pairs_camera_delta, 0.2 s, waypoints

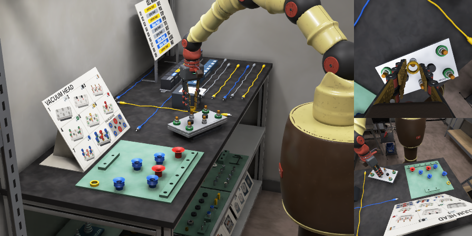R 63 -56 2386, 1 92 40, 91 -17 37, 30. Camera 1006, -1 -92 -40

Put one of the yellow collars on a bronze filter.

position x=+0 y=+14 z=+6 rotation rx=+0.1 ry=+0.0 rz=+0.0 grip=-30
